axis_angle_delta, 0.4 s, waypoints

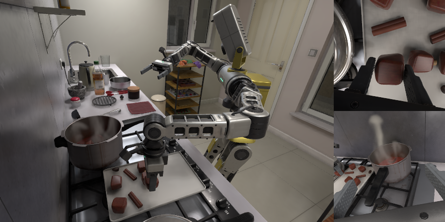R 501 77 331, 53 80 -27, 84 -55 1, 110. L 414 573 111, 3 2 -100, 29 -96 -1, 45. Base. Camera 354 988 582, 5 -89 -45, -99 -8 6

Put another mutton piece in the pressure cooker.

right position: 0.0 0.0 0.0; rotation: 0.79 0.61 -0.09 0.1
left position: 11.6 -5.2 9.7; rotation: 0.68 -0.74 0.00 17.4; gripper: 4.3
base: 0.0 0.0 0.0
